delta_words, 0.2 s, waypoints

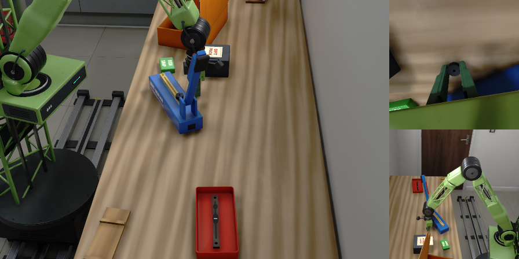R -9 1086 1565, 0 100 0, 9 0 -100, 23. Base. Camera 1088, -1 62 78, 100 2 0

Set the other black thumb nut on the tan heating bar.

R up 12 ccw 4 close 10 B500500500
